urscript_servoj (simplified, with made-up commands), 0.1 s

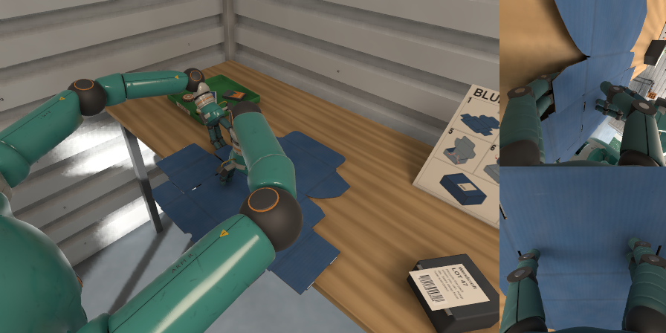R joints 132 37 -88 69 107 -87 -31, 588 -4 828, -3 1 -100, -1 100 1, 126, tips 0 -75 146, 12 74 146, -12 74 146. L joints 120 59 -91 49 -31 74 -83, 685 162 840, 1 -70 -71, 1 -71 70, 53, tips 0 35 145, 12 -35 147, -12 -35 147. Torso joints 304. Base. Camera 198 -435 1424, 52 55 -65, 73 -69 0
right: servoj([2.3045, 0.6394, -1.5382, 1.1957, 1.8635, -1.5148, -0.5475])
right: rq_move(0)
right: set_thumb([0.000, -0.075, 0.146])
right: set_index([0.012, 0.074, 0.146])
right: set_middle([-0.012, 0.074, 0.146])
left: servoj([2.0870, 1.0248, -1.5914, 0.8603, -0.5339, 1.2877, -1.4487])
left: rq_move(148)
left: set_thumb([0.000, 0.035, 0.145])
left: set_index([0.012, -0.035, 0.147])
left: set_middle([-0.012, -0.035, 0.147])
set_torso([0.304])
set_base([0.000, 0.000, 0.0000])

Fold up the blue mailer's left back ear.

right: servoj([2.2777, 0.6260, -1.5479, 1.1818, 1.8457, -1.4857, -0.5547])
right: set_thumb([0.000, -0.075, 0.145])
right: set_index([0.012, 0.073, 0.146])
right: set_middle([-0.012, 0.073, 0.146])
left: servoj([2.0852, 1.0231, -1.5913, 0.8569, -0.5333, 1.2889, -1.4506])
left: set_index([0.012, -0.034, 0.146])
left: set_middle([-0.012, -0.035, 0.146])
set_base([0.000, 0.000, -0.0001])
